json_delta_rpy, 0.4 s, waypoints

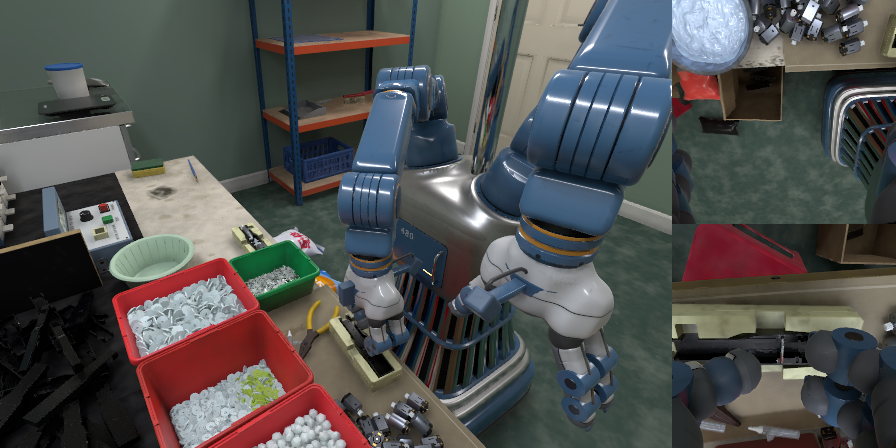R 517 237 60, 0 9 -100, 11 99 9, 22, tips 0 -24 109, 16 20 109, -15 21 109. L 500 440 209, 0 0 -100, 0 -100 0, 115, tips 0 72 116, 15 -71 117, -15 -71 117. Camera 795 560 510, -47 -71 -52, -83 55 -1

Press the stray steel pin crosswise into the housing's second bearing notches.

{"right": {"position": {"x": 5.2, "y": 2.1, "z": 6.8}, "rotation": {"roll": 2.8, "pitch": -0.9, "yaw": 0.2}, "grip": 0.18, "thumb": {"thumb_x": 0.0, "thumb_y": 1.0, "thumb_z": -0.6}, "index": {"index_x": 0.0, "index_y": 0.3, "index_z": 0.2}, "middle": {"middle_x": 0.0, "middle_y": 0.2, "middle_z": -0.1}}, "left": {"position": {"x": 0.0, "y": 0.0, "z": -0.2}}}
